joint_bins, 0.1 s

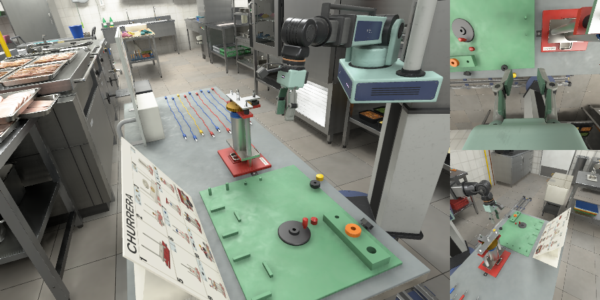R joints -56 98 41 41 -4 -89 25, 385 463 240, 15 8 -99, 50 -86 1, 47. Torso joints 703. Base. Camera 372 1265 568, 22 -84 -49, -97 -20 -9

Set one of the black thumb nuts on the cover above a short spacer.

120 123 128 128 125 135 137 126 128 128 128 128
